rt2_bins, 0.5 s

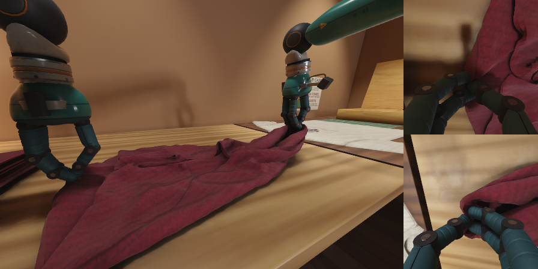R 619 -304 95, 7 -19 -98, -37 91 -21, 0, tips 0 -7 146, 12 5 147, -12 4 147. L 405 231 43, 0 0 -100, 38 -93 0, 0, tips 0 4 146, 12 -8 147, -12 4 145. Base. Head 0 14. Camera 190 0 165, 97 0 -24, 0 -100 0

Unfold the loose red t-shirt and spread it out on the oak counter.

0 138 102 97 123 126 128 255 128 128 128 128 128 128 128 128 128 123 141 125 128 128 128 255 128 128 128 128 128 128 128 128 128 128 128 128 128 128
